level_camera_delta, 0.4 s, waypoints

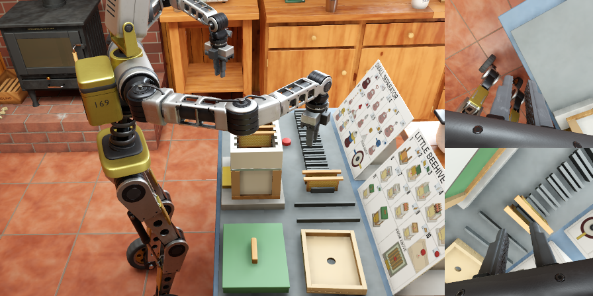R 260 854 1132, -1 100 0, 53 0 85, 29. L -39 823 1545, 0 100 0, 76 0 -65, 18. Base. Camera 1877, -2 61 79, 100 4 0

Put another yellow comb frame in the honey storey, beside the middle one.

R526577507500442499500 L500500500
